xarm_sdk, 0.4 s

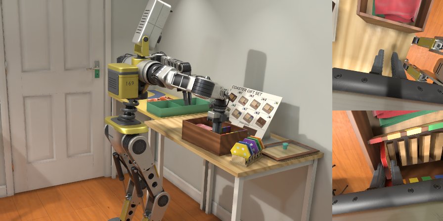R 287 -369 94, -7 -1 -100, 100 6 -7, 15. L 338 -38 182, 0 -26 -97, -100 -6 1, 18. Base. Camera -922 -1793 686, 52 82 -25, 85 -53 4
right.set_servo_cartesian([287.4, -369.2, 94.5, -176.0, 0.1, 93.3])
right.set_gripper_position(119)
left.set_servo_cartesian([338.2, -37.7, 182.4, 179.4, -14.9, -86.6])
left.set_gripper_position(139)
base.move(0.0, 0.0, 0.0)

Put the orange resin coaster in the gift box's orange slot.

right.set_servo_cartesian([292.5, -372.1, 126.5, -175.9, 0.0, 93.8])
left.set_servo_cartesian([338.2, -37.8, 182.4, 179.3, -14.9, -86.6])
base.move(0.1, 0.0, 0.0)
